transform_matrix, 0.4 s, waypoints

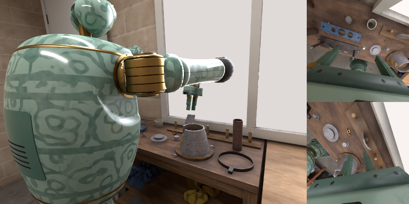R 562 -185 160, -20 8 -98, 91 -36 -22, 32. L 501 125 283, 0 0 -100, 0 -100 0, 110. Base. Camera -249 -481 371, 81 55 -19, 55 -83 -7
right matrix: 0.370 0.906 -0.205 0.562 0.929 -0.361 0.082 -0.185 0.000 -0.221 -0.975 0.160; gripper: 0.032
left matrix: 1.000 -0.001 -0.001 0.501 -0.001 -1.000 0.002 0.125 -0.001 -0.002 -1.000 0.283; gripper: 0.110
base: 0.000 0.000 0.000

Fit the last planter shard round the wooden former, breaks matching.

right matrix: 0.056 0.975 -0.216 0.590 0.998 -0.055 0.012 -0.177 -0.001 -0.217 -0.976 0.153
